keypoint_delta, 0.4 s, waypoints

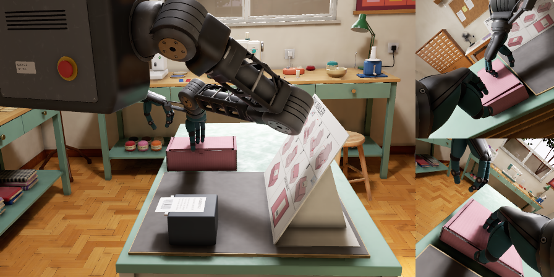R -62 448 1343, 0 100 2, 4 -2 100, 58, tips 15 10 124, 21 84 125, 4 81 125, -12 85 122. L -181 403 1433, 15 99 -1, -99 15 -1, 30, tips 15 -24 125, 21 -69 125, 4 -69 125, -12 -70 122. Base. Camera 1362, -1 31 95, 100 3 0

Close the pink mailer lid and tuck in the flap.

R500501509501494490500505469t500510500i500490500m500489500r500491500 L452507419567493480551471476t500500499m500500500r500500500 B500500500
